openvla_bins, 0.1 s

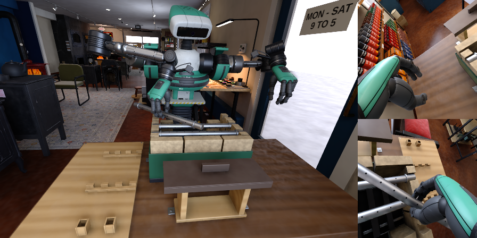R -63 -23 684, 10 84 54, -62 48 -63, 16, tips 15 32 124, 24 63 125, 7 63 125, -10 42 56, -22 42 51. L 404 -83 685, -5 92 39, -15 -39 91, 38, tips 15 -20 124, 24 -73 125, 7 -73 125, -10 -40 66, -22 -39 60. Base. Camera 455, 4 -92 -38

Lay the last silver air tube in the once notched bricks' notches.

137 126 134 130 115 123 3 128 128 128 128 128 128 128 128 128 128 128 128 128 128 128 128 128 128 128 128 128 101 128 128 128 128 128 128 128 128 128 128 128 128 128 128 128 128 128 128
